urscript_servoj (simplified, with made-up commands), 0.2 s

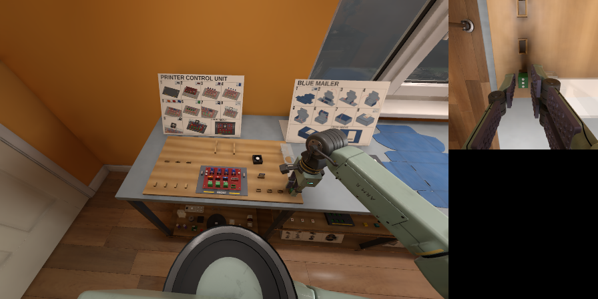R joints 102 92 -86 127 -86 91 -64, 524 -237 41, 0 0 -100, 100 -1 0, 21. Torso joints 590. Base. Head 4 48. Camera 235 5 568, 67 5 -74, 7 -100 0
servoj([1.7848, 1.6140, -1.5091, 2.2250, -1.5010, 1.5960, -1.1172])
rq_move(211)
set_torso([0.590])
set_base([0.000, 0.000, 0.0000])
set_head([0.0693, 0.8392])

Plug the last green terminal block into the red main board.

rq_move(255)
set_base([0.000, 0.000, -0.0004])
